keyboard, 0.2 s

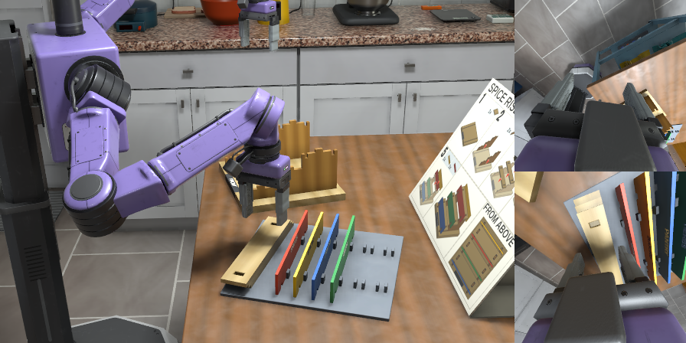R 0 610 1139, 1 100 1, 88 0 -47, 65. L -5 448 1863, 0 100 0, 78 0 -63, 94. Base. Camera 689, -1 41 91, 100 2 0

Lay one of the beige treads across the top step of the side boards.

R> a7 f12 s24 q4
